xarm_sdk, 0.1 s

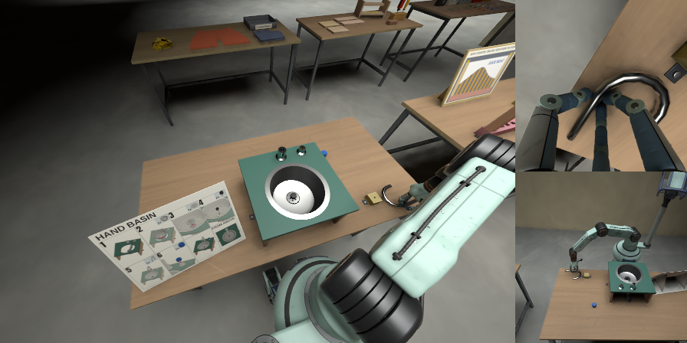R 171 -585 16, 0 2 -100, 99 11 0, 17, tips 0 -25 147, 8 6 148, -13 8 147. Base. Camera 41 190 784, 54 -16 -83, -28 -96 0
arm.set_servo_cartesian([170.9, -584.5, 15.9, 179.9, -0.9, 96.1])
arm.set_gripper_position(104)
arm.move_thumb(0.0, -24.8, 147.1)
arm.move_index(7.6, 6.2, 147.8)
arm.move_middle(-13.4, 7.8, 146.8)
base.move(0.0, 0.0, 0.0)

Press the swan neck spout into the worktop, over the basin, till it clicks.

arm.set_servo_cartesian([170.8, -584.7, 15.5, 179.9, -0.9, 96.1])
arm.set_gripper_position(51)
arm.move_thumb(0.0, 2.3, 132.5)
arm.move_index(-21.9, -12.8, 120.1)
arm.move_middle(16.6, -9.9, 122.1)
base.move(0.0, -0.2, 0.0)
